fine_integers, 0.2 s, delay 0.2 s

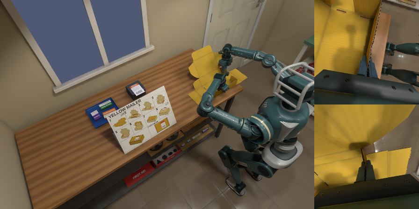R 594 -114 912, -15 1 -99, -1 -100 -1, 2. L 454 34 895, 0 -43 -90, -100 1 0, 3. Base. Camera -163 1001 2095, 53 -31 -79, -56 -83 -5
59386,-11433,91174,-31203,140,2280,210,45434,3350,89521,19605,-19850,4463,311,0,0,0

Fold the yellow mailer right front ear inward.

58886,-11523,90913,-31312,229,100,15,45432,3389,89382,19615,-19801,4395,578,-6,5,0
